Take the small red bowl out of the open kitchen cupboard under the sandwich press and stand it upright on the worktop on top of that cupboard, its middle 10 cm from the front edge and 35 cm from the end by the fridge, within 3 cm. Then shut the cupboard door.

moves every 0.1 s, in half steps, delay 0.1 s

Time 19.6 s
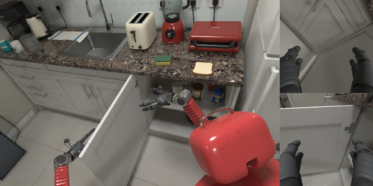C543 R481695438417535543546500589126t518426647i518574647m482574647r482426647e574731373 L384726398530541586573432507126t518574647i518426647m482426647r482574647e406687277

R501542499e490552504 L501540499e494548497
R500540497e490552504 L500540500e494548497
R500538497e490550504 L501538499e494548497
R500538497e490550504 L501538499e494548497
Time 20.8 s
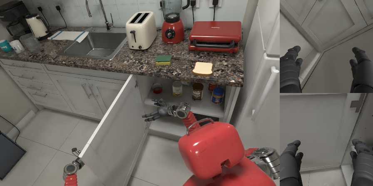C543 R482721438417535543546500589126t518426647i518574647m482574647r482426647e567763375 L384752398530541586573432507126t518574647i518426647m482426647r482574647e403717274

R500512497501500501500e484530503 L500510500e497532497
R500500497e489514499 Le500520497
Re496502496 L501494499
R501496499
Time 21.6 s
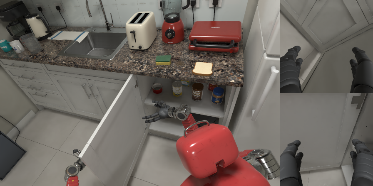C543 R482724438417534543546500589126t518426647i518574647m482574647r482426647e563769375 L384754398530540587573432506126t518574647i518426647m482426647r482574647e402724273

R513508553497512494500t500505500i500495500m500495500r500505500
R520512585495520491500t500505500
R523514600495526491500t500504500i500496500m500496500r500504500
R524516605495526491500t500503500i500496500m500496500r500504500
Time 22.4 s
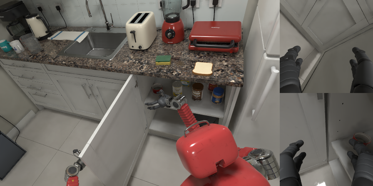C543 R489730470435546560568500574113t518435647i518564648m482564648r482436648e562759387 L384755398530540587573432506126t518574647i518426647m482426647r482574647e402724273

R527512610496528496500t500512501i500483501m500483501r500517501
R528510609497528497500t500502500i500499500m500499500r500501500
R528508606500526500500t500495498i500508498m500508498r500492498
R530506608504526502500
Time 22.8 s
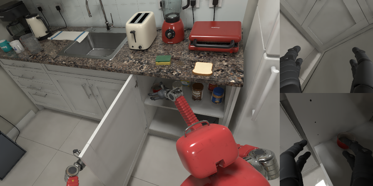C543 R495734496450550570581500558096t518442648i518554649m482554649r482446649e561746397 L384755398530540587573432506126t518574647i518426647m482426647r482574647e402724273

R529506601506526503500
R521514586506520503500
R510528561504514502500
R504528537
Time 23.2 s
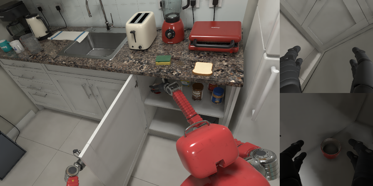C543 R500736514460548578589500546113t518435646i518565647m482565647r482435647e560738401 L384755398530540587573432506126t518574647i518426647m482426647r482574647e402724273

R499514514
hold
hold
R500502500t500502500
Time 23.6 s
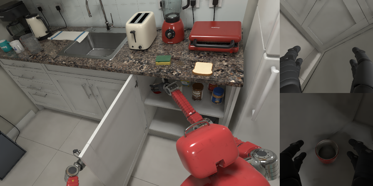C543 R500740519462547580590500543114t518435646i518565647m482565647r482435647e560735403 L384755398530540587573432506126t518574647i518426647m482426647r482574647e402724273

R498522510t500506500i500497500m500497500r500503500
R493546519t500507500i500496500m500496500r500504500
R490558525501502501500t500504500i500496500m500496500r500504500
R490554522i500496500m500496500r500504500
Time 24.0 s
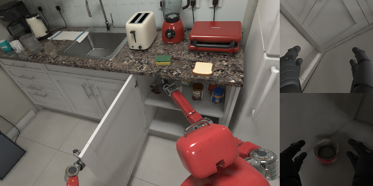C543 R499747522462547580590500543105t518441646i518562647m482562647r482438647e560732404 L384755398530540587573432506126t518574647i518426647m482426647r482574647e402724273

R492546515t500501501i500496500m500496500r500504500
R495532512t500502500i500496500m500496500r500504500
R497516506i500496500m500496500r500504500
R500502500t500503500i500496500m500496500r500505500
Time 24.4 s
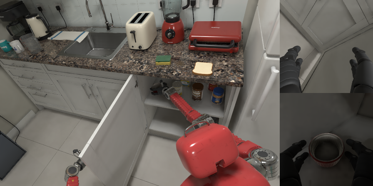C543 R498756526462546580591500542099t518443647i518557647m482557647r482443647e559724406 L384755398530540587573432506126t518574647i518426647m482426647r482574647e402724273

Rt500503500i500495500m500495500r500505500
Rt500503500i500495500m500495500r500505500
Rt500503500i500495500m500495500r500505500
Rt500503500i500495500m500495500r500505500
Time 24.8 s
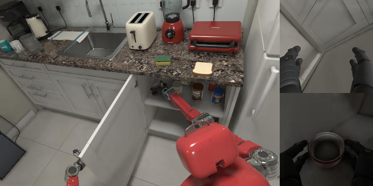C543 R498756526462547580591500542090t518446647i518552647m482552647r482448647e559725406 L384755398530540587573432506126t518574647i518426647m482426647r482574647e402724273

Rt500503500i500499500m500495500r500505500
Rt500504500i500501500m500495500r500505500
Rt500504500m500499500r500500499
Ri500492500m500493500r500507500
Rt500512500i500479499m500479499r500520499
Rt500521499i500467496m500467495r500532496
Rt500522498i500467495m500466494r500533494
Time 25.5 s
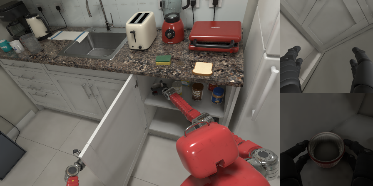C543 R498756526462547580591500542081t518451647i518548647m482546647r482454646e559725406 L384755398530540587573432506126t518574647i518426647m482426647r482574647e402724273

Rt500522498
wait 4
R500494500
hold
R501494499
hold
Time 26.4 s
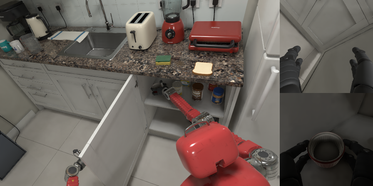C543 R498756526462547580591500542081t518451647i518548647m482546647r482454646e559724406 L384755398530540587573432506126t518574647i518426647m482426647r482574647e402724273

hold
R502476496
R505456490
R505440476500498500500
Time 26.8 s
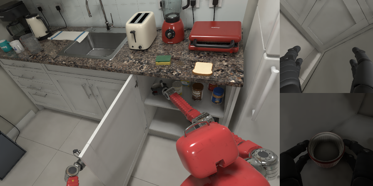C543 R498754526462547580591500542081t518451647i518548647m482546647r482454646e559727405 L384755398530540587573432506126t518574647i518426647m482426647r482574647e402724273

R506438462500496500500e512556484
R506454444500494500500e515572475
R507476430500492500500
R506494417500490500500
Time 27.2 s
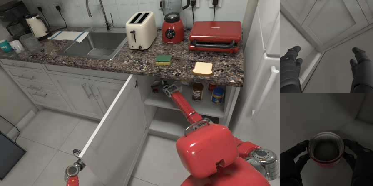C543 R499744519461547579590500545081t518451647i518548647m482546647r482454646e561737402 L384755398530540587573432506126t518574647i518426647m482426647r482574647e402724273

R506494405501488499500
R506496393500486500500
R506496393500484500500
R507494391500482500500e525564453
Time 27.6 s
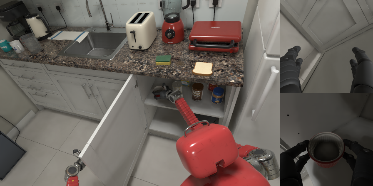C543 R500744497453547575585500553081t518451647i518548647m482546647r482454646e565758389 L384755398530540587573432506126t518574647i518426647m482426647r482574647e402724273

R506492390500480500500e529556458
R506490390500478500500
R506486390500474500500
R504482391500470500500
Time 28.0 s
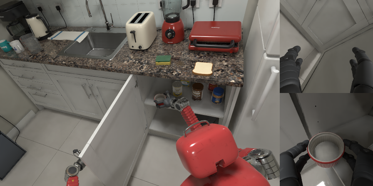C543 R502743477445547569578500563081t518451647i518548647m482546647r482454646e569767383 L384755398530540587573432506126t518574647i518426647m482426647r482574647e402724273

R506482393500468500500
R505480395500468500500
R507480397500470500500
R505482404499472499500e522516486
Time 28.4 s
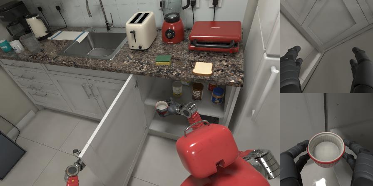C543 R503739452430547554561499579081t518451647i518548647m482546647r482454646e575774375 L384755398530540587573432506126t518574647i518426647m482426647r482574647e402724273

R503484417499474499500
R502486439499480501500
R502492466
R501496489500496500500
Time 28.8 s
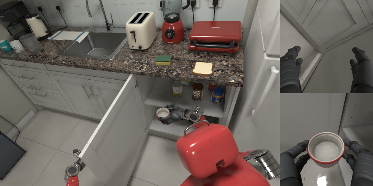C543 R504737436422547542548500588081t518451647i518548647m482546647r482454646e577776373 L384755398530540587573432506126t518574647i518426647m482426647r482574647e402724273

hold
hold
hold
hold
R501492499 L500492497
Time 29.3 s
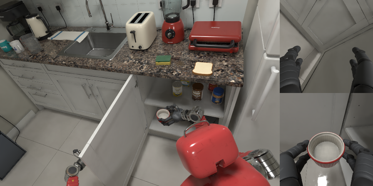C543 R503737436422547542547499588081t518451647i518548647m482546647r482454646e578776373 L384755398530540587573432506126t518574647i518426647m482426647r482574647e402724273

R501484499e500490500 L500484497e503500500
R501474499e499480496 L501474499501500501500e506496500
R500466497e499470493 L501468499e507488502
R500464497e500466492 L501464499e506480503
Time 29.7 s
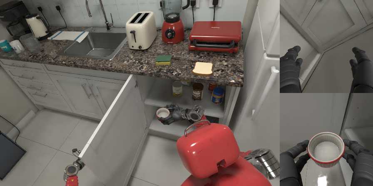C543 R503734436422547542547499588081t518451647i518548647m482546647r482454646e577774374 L384751398530540587573432506126t518574647i518426647m482426647r482574647e403723273

R501458499501500501500e502458490 L500456500e507474505
R501448499e500450492 L501446499e508468503
R500442497e499446496 L500444497e508464503
R500440497e499444499 L501444499e508462503
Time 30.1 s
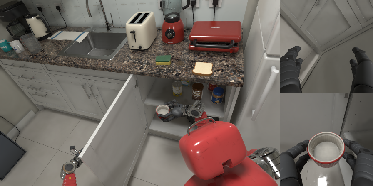C543 R503723436422546542547499588081t518451647i518548647m482546647r482454646e577762372 L384741398530540587573432506126t518574647i518426647m482426647r482574647e405716274

R501446499e500448494 L501446499503500500500e508462503
R501450499e502450493 L501450499e508464503
R501456499e505452490 L500456500e508466506
R501456499e505452490 L499454499e508464506
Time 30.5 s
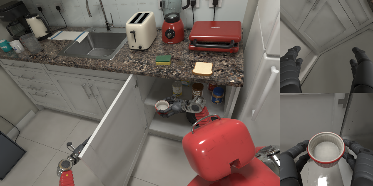C543 R503714436422546542547499588081t518451647i518548647m482546647r482454646e577754371 L384731398530538587573432505126t518574647i518426647m482426647r482574647e406710274

R501452499e503452492 L501454499e508462506
R500454497e502452490 L500456497e508462506
R500452497e502450490 L501454499e508460506
R501450499e503450492 L501452499e508460506
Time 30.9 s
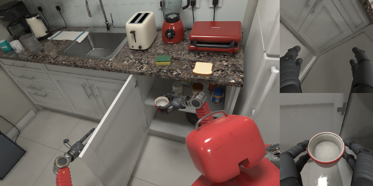C543 R503704436422546542547499588081t518451647i518548647m482546647r482454646e578741369 L384722398530538587573432505126t518574647i518426647m482426647r482574647e408700275

R501450499e505450493 L501452499e508460506
R501454499e505452490 L500454497e508460506
R500456497e505452490 L501456499e510460508
R500452497e503450492 L501454499e508458506
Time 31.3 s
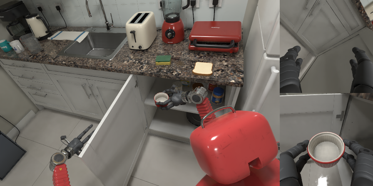C543 R504696436422546542547499588081t518451647i518548647m482546647r482454646e578733368 L384713398530538587573432505126t518574647i518426647m482426647r482574647e409694276

R500452497e503450492 L501454499e508458506
R501456499e502452490 L500456497e510458508
R501454499e503450492 L499454499e510458508
R501450499e503448492 L500452500e510456508
